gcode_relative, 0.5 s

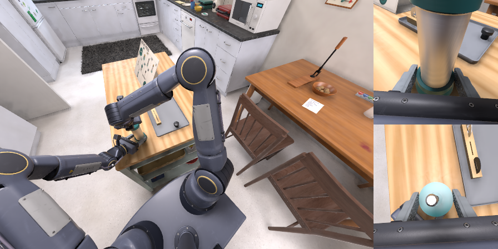R 513 -79 154, 48 -15 -87, -31 -95 0, 59. L 511 -77 28, 39 -83 -40, -91 -42 -1, 65. Base. Camera 29 -47 680, 46 -38 -81, -64 -77 0

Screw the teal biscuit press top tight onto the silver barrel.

T1 G91 G1 X-0.5 Y0.2 Z0.2 A-0.2 B0.1 C-51.9 S49.1
T2 G91 G1 X0.0 Y0.4 Z0.0 A0.0 B0.0 C0.0 S55.3
